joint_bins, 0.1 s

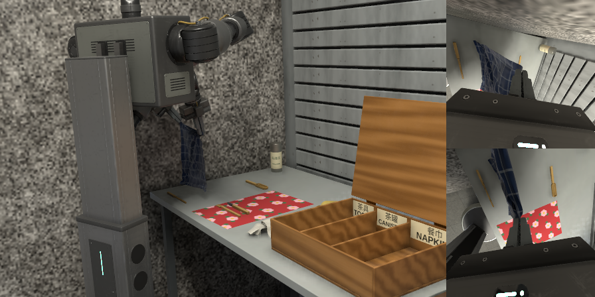R joints 99 -13 -114 117 -74 -18 156, 391 21 291, 30 1 -95, 85 -45 27, 3. L joints 5 -4 -7 137 28 -105 45, 472 203 317, 60 -24 -76, 67 -36 65, 2. Torso joints 945. Base. Camera -1172 -1233 639, 79 58 -21, 58 -81 -6

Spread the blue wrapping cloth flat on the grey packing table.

128 128 128 128 128 128 128 3 128 128 128 128 128 128 128 0 128 128 128 128
